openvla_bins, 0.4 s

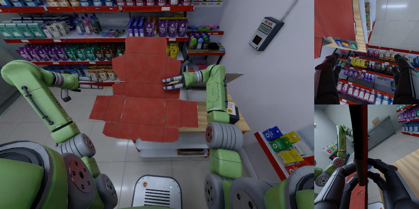R 39 -105 567, -97 19 13, 6 -30 95, 0, tips 19 -6 145, 18 6 146, -18 6 146, -18 -6 146. L -376 -102 602, 24 -1 97, -97 7 24, 126, tips 18 74 147, 18 -74 147, -18 -74 147, -18 74 147. Base. Head 4 52. Camera 1578, 0 -62 -79

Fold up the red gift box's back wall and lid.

128 128 128 128 128 128 0 128 128 128 128 128 128 128 128 128 128 128 128 128 128 128 128 128 128 255 128 128 128 128 128 128 128 128 128 128 128 128 136 108 139 128 128
